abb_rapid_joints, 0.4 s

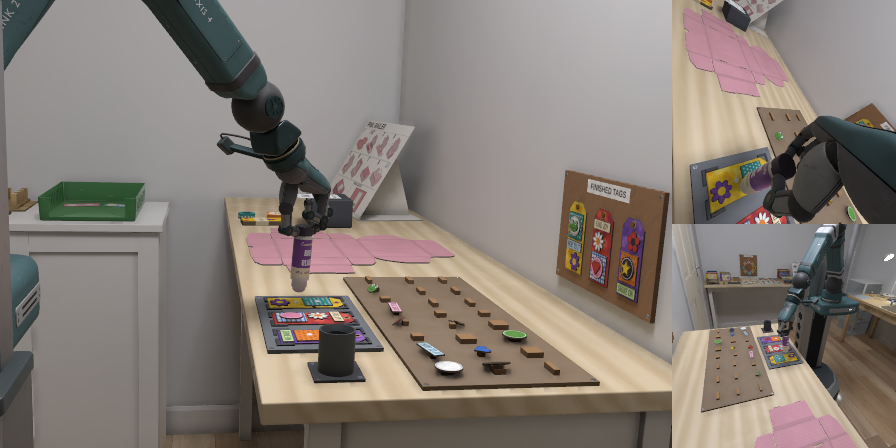R joints 55 24 111 8 0, 400 -451 114, 0 0 -100, 58 -81 0, 14, tips 17 27 107, 17 66 108, 6 45 63. Torso joints 595. Base. Camera -772 -297 343, 97 -17 -17, -16 -99 4
MoveAbsJ [54.5,24.2,110.9,7.6,-0.1], vmax, fine, tool0;
g_MoveTo 13.5;
Set_thumb [17.4,26.8,106.6];
Set_index [17.3,66.0,108.0];
Set_middle [6.3,44.7,62.9];
Set_torso [595.1];
Set_base [0.0,0.0,0.0];

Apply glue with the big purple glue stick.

MoveAbsJ [62.3,16.5,119.2,6.9,-0.2], vmax, fine, tool0;
g_MoveTo 0.0;
Set_thumb [16.8,32.7,104.6];
Set_index [18.3,58.1,104.9];
